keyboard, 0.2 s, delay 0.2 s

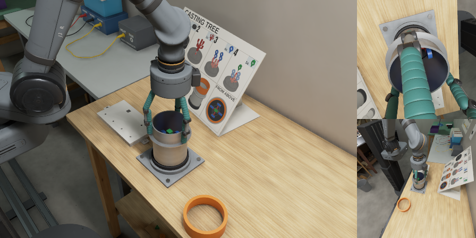R -19 592 634, -2 100 -1, -33 -1 -94, 98. Base. Camera 1575, 0 66 75, 100 -1 0

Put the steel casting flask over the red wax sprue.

> f3 x9
